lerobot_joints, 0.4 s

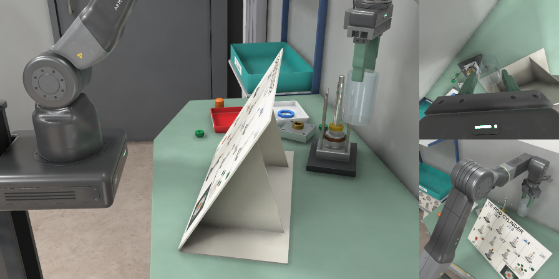R joints 5 46 48 0 85 -148, 685 -117 264, 0 0 -100, -59 -80 0, 57. Torso joints 502. Base. Camera 373 -956 531, 1 90 -44, 100 -2 -2
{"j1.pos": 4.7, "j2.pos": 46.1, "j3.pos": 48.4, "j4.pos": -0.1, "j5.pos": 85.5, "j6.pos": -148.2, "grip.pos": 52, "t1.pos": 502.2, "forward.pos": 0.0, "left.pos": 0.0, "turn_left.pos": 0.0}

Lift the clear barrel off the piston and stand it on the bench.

{"j1.pos": 8.5, "j2.pos": 52.8, "j3.pos": 54.9, "j4.pos": -0.3, "j5.pos": 72.4, "j6.pos": -136.2, "grip.pos": 43, "t1.pos": 502.3, "forward.pos": 0.1, "left.pos": 0.1, "turn_left.pos": 0.0}
